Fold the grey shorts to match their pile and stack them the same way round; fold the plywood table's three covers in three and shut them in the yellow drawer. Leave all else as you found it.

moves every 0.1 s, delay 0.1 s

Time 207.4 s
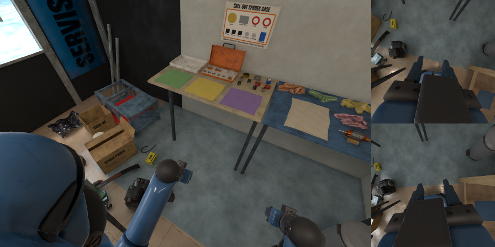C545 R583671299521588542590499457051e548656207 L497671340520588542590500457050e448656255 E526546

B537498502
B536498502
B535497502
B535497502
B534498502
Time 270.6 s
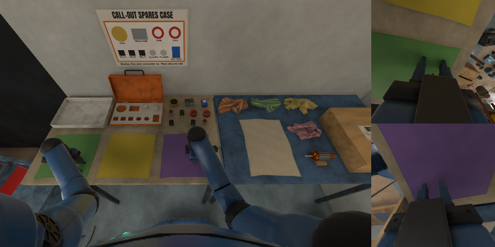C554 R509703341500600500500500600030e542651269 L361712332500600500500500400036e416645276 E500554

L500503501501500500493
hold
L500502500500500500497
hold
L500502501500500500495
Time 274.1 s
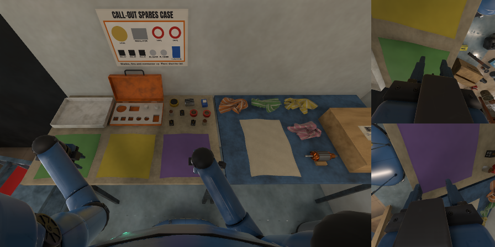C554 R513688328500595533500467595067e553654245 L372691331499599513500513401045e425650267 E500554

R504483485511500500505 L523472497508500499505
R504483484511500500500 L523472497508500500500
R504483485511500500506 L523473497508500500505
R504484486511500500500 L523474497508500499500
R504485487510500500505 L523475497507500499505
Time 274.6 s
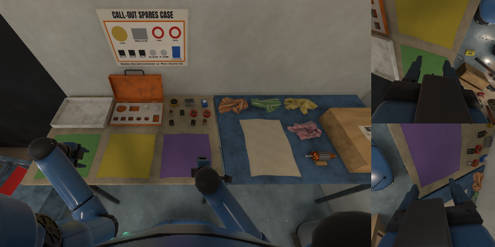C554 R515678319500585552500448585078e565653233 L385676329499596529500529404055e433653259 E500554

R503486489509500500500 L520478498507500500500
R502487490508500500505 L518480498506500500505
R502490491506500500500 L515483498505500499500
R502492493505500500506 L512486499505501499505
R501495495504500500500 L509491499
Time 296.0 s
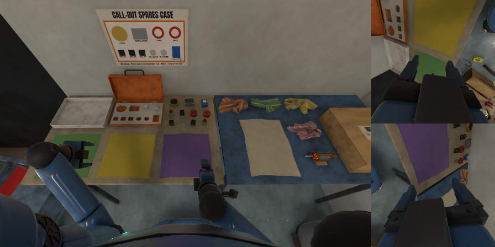C554 R517674313500574567500433574094e579648226 L398662328500590543500543410070e440654252 E500554

R500529502
R500532502
R500533503
R500533503
R500531502
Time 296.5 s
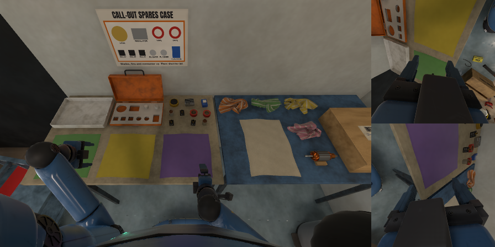C554 R517690314500574567500433574094e580648225 L398662328500590543500543410070e440654252 E500554

R500528502
R500525502
R500523502
R500522502
R500522502
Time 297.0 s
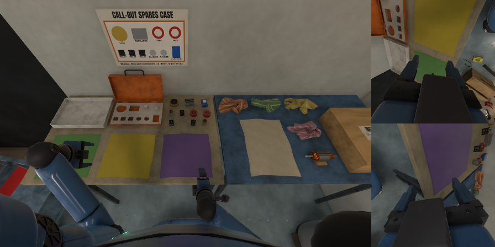C554 R517705315500574567500433574094e578648225 L398662328500590543500543410070e440654252 E500554

R500521501
R500518501
R500515501
R500512501
R500509500
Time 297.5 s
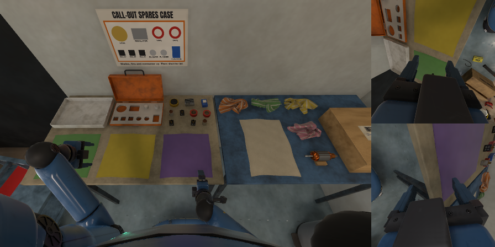C554 R517716316500574567500433574094e575649227 L398662328500590543500543410070e440654252 E500554

R500506500
R500505500
R500505499
R500504500
R500503500
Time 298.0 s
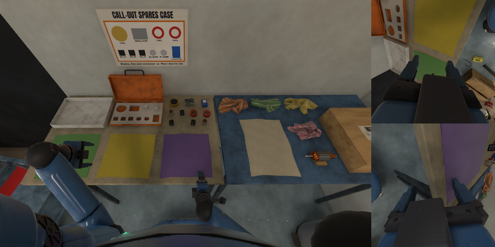C554 R517720316500574567500433574094e574650228 L398662328500590543500543410070e440654252 E500554

R500502500
R500501500
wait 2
R500501499
hold
R500501497
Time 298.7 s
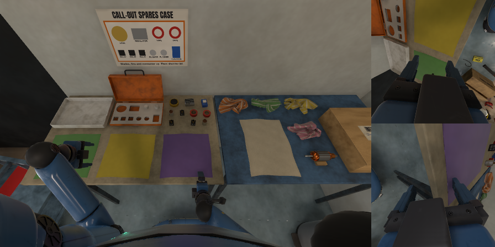C554 R517720316500574567500433574094e574650228 L398662328500590543500543410070e440654252 E500554

R500501496
R501501495
R500501494
R500501494
R501501495
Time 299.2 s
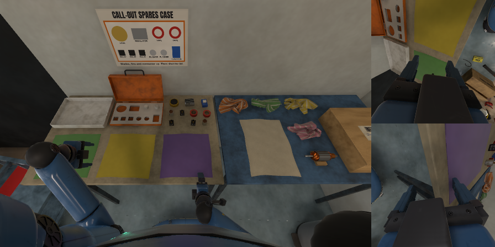C554 R517720314500574567500433574094e576649228 L398662328500590543500543410070e440654252 E500554

R501501495
R500501495
R500501496
R501501497
hold
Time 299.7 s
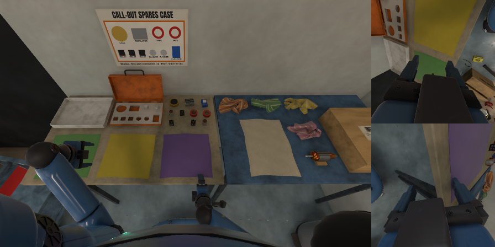C554 R517720313500574567500433574094e577649228 L398662328500590543500543410070e440654252 E500554

hold
R500497498 L502499500
R500493498 L505499499
R499486499 L509500499
R500482498 L512500499
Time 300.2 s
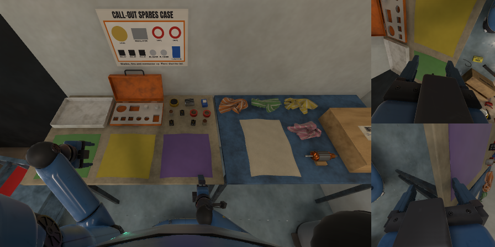C554 R517718312500574567500433574094e579649227 L399662327499590543500543410070e441654251 E500554

R500480498 L516500499501500500500
R500480499500500500497 L519500499
R502479501 L522500499501500500500
R505478502500500500495 L523499499
R508476504499500500500 L525500499502500500500
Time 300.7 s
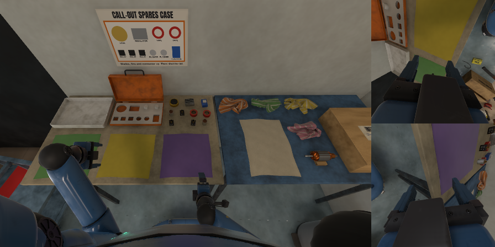C554 R518707311500575567500433575094e581647225 L409662327499590544500544410070e446654245 E500554

R511474506498500500500 L527500499
R514471507497500500497 L529500499501501499500
R516470509497500500494 L529500499501501499500
R518469510496500499500 L529500499502500500500
R519468510496500499500 L529500499502500500500
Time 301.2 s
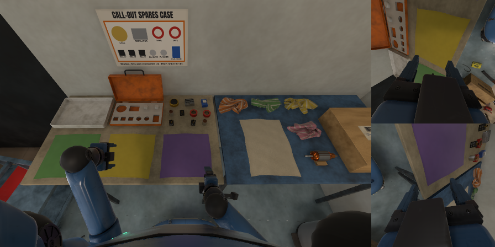C554 R525691315499578562500438578083e576646217 L425662327499589546500546411070e448654236 E500554

R520469511496501500500 L529500499
R520470512496501500495 L528500499501500499500
R520470512496500500500 L526500499
R520472511496500500497 L524500499502500500500
R518475510496500499500 L522500499
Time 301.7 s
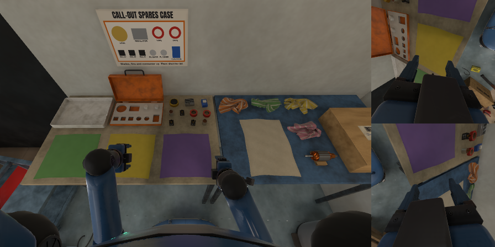C554 R536674321499583556500444583075e562649218 L440662326499587548501548413070e445653229 E500554

R516478509496500499500 L520500499
R514481508497501500500 L517500500
R512484507498501500495 L514500500501501499500
R509489505498500500500 L509500500
R505493503 L505500499
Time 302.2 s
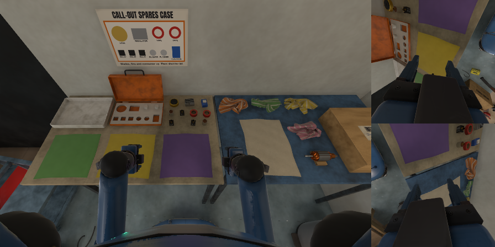C554 R544664325500586551500449586070e556652226 L449662326499587550500550413070e443653228 E500554

R502497501 L503500499500500500500
hold
hold
hold
B499500502
B498500508
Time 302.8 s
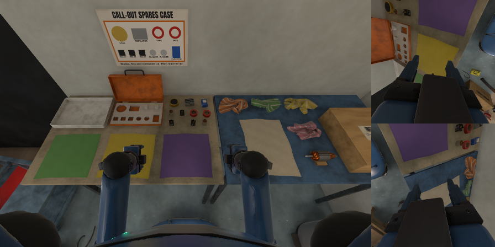C554 R545662326499586550500450586070e555653229 L451662326500586550500550414070e442653228 E500554

B496500517
B493500526
R500499499 B490500535
B488500542
B486500550
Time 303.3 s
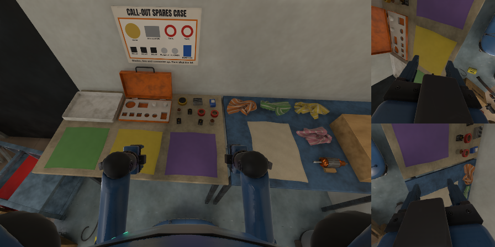C554 R545662326499587550500450587070e555653229 L451663325500587550500550413070e442653228 E500554

B484500557
B483500563
B481500568
B480499572
B479499575
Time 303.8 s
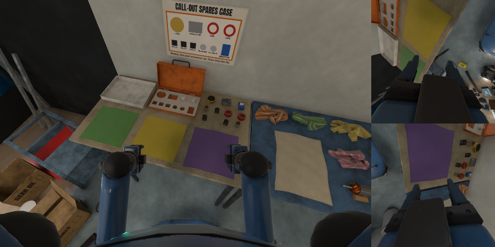C554 R545662326500587550500450587070e555653229 L451663325500587550500550413070e442653228 E500554

B479499578
B478499579
B478499579
B479500578
B479500576
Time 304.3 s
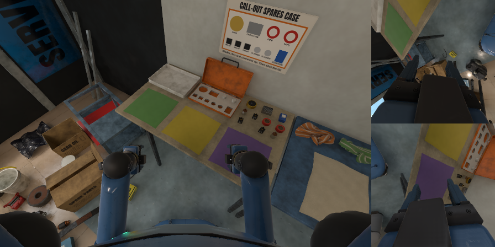C554 R545662326500587550500450587070e555653230 L451662326500586550500550414070e442653225 E500554

B480499573
B481499570
B483500564
B484500558
L500500501 B485500552
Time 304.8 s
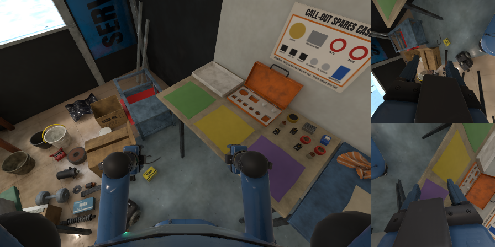C554 R545662326500586550500450586070e555653229 L451662326500586550500550414070e442653228 E500554

B487500545
B490500537
B493500528
B495500520
B497500511
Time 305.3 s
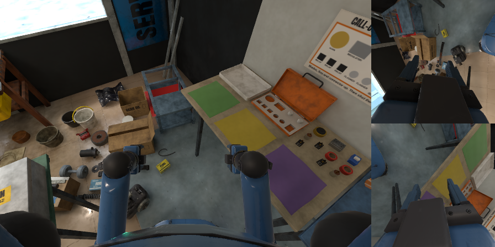C554 R545662326500586550500450586070e555653230 L451662326500586550500550414070e442653228 E500554

B499500504
B500501504
B500502509
B500504515
B500505521
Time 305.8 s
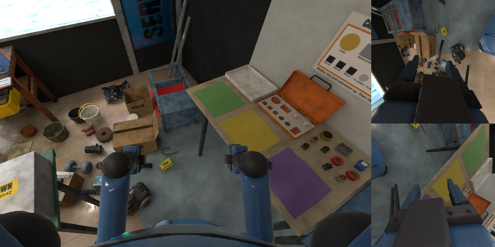C554 R545662326499587550500450587070e554653229 L451662326500586550500550414070e442653228 E500554

B500506526
B500507531
B500508536
B500509541
B500510546
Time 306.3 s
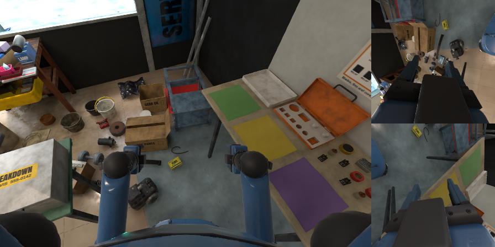C554 R545662326499587550500450587070e554653230 L451662326500586550500550414070e442653227 E500554

B500512551
B500512555
B499513559
B499514562
B500515566
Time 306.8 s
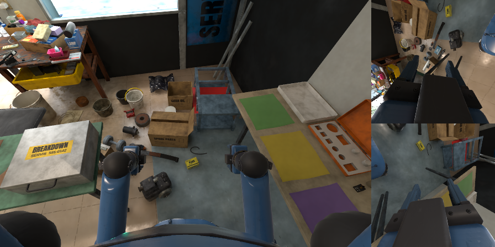C554 R545662326500587550500450587070e555653229 L451663326500587550500550413070e442653228 E500554

B500515569
B499516572
B499517575
B499518577
B499518579
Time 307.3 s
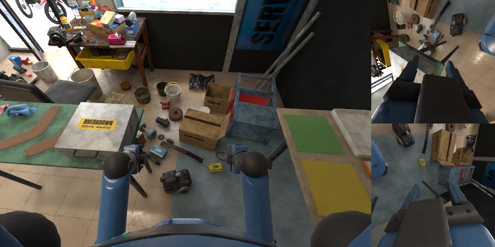C554 R545662326499587550500450587070e555653229 L451662325500587550500550413070e442653228 E500554

B499518581
B499518582
B499518583
B499518583
B499519583
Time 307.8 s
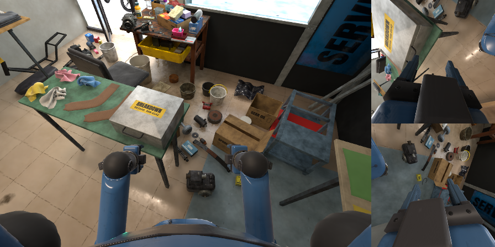C554 R545662326500587550500450587070e555653229 L451662326500587550500550413070e442653228 E500554

B499519583
B499519583
B499518582
B500518581
B500517579
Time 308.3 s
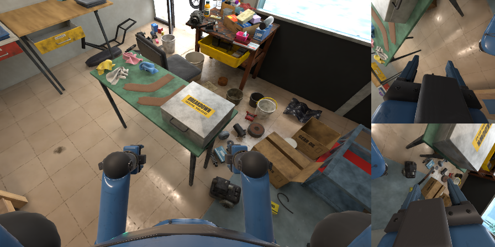C554 R545662326500587550500450587070e554653231 L451663326500587550500550413070e442653226 E500554

B499517577
B499517574
B499517572
B499515569
B500514566
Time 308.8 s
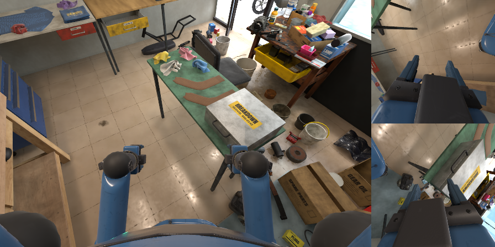C554 R545662326500587550500450587070e555653229 L451662326500587550500550413070e442653228 E500554

B500514562
B500513558
B500512555
B500511551
B499511546
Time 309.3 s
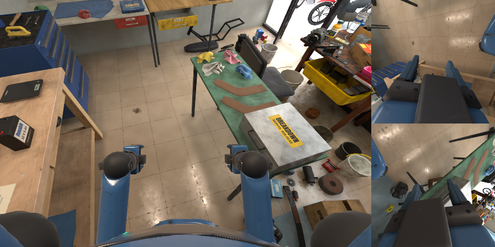C554 R545662326500587550500450587070e554653230 L451662326500587550500550413070e442653227 E500554

B500510541
B500508536
B500506531
B500506526
B500505520
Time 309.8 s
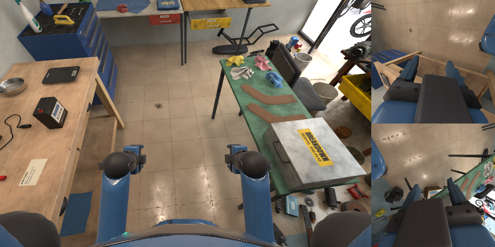C554 R545662326500587550500450587070e555653229 L451663326500586550500550414070e443653228 E500554

B500503515
B500502510
hold
hold
hold
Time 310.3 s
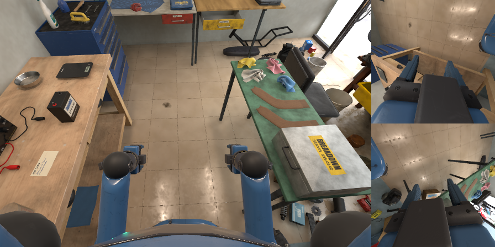C554 R545662326500587550500450587070e555653229 L451662326500586550500550414070e443653228 E500554

hold
hold
hold
E497495
E485474
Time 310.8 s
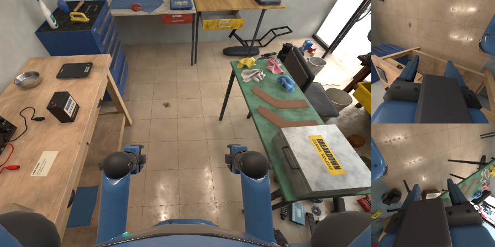C554 R545662326499586550500450586070e555653229 L451662326500586550500550414070e442653228 E500554

E469444
E455418
E451411
E460428
E476457
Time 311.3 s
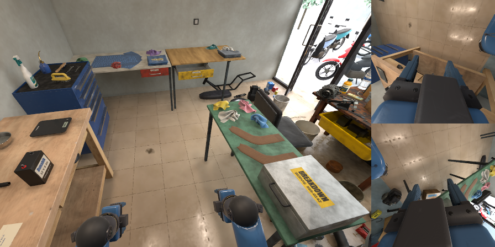C537 R530667329491587549486450585070e555658235 L436668313491586549514550415070e444658215 E490537

hold
hold
hold
hold
hold
hold
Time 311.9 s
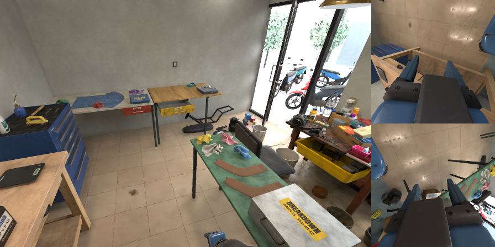C528 R521670330487586549479450584070e554661238 L430671306487586549521550416070e445661210 E486529

hold
B502500500
B504500500
B507500500
B509500501
B511501501
B513501500
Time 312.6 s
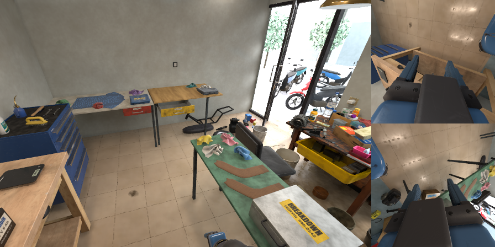C528 R521670330487586549479450584070e554661239 L430671307487586549521550416070e445661211 E486529

B516501500
B518501501
B520501501
B522500501
B524501501
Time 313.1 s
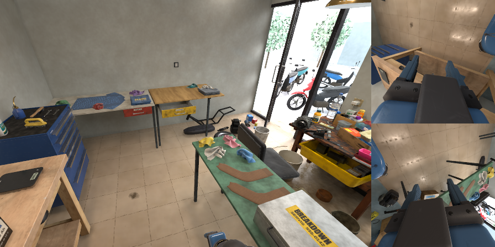C528 R521670330487586549479450584070e554661239 L430671307487586549521550416070e445661210 E486529

B526501501
B528501500
B530501501
B532502501
B534502501
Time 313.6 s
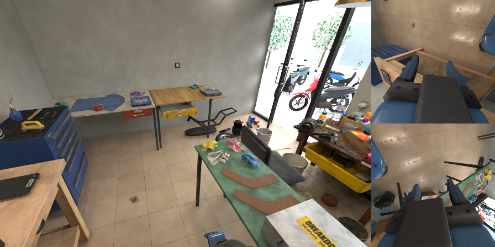C528 R521670330487586549479450584070e554661239 L430671307487586549521550416070e445661210 E486529

B535501501
B536501501
B538502501
B539502502
B541501502
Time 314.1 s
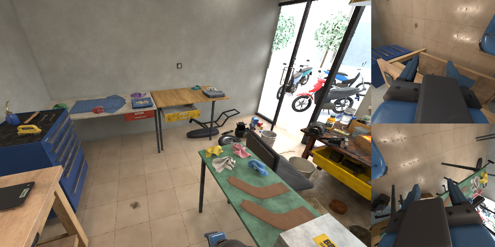C528 R521670330487586549479450584070e554661239 L430671307487586549521550416070e445661210 E486529

B542502501
B542502501
B543502501
B544502502
B545502502
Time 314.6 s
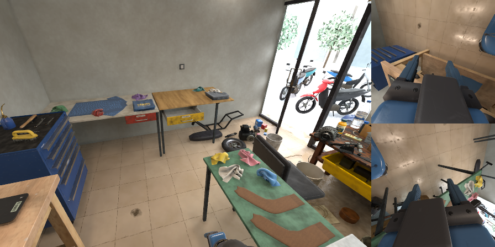C528 R521670330487586549479450584070e553661241 L430671307487586549521550416070e445661212 E486529

B545502501
B545502501
B546502502
B546501502
B546502501
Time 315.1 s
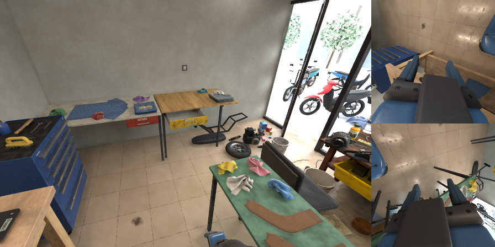C528 R521670330487586549479450584070e554661238 L430671306487586549521550416070e445661210 E486529

B545502501
B545502502
B545502502
B545502501
B544502501
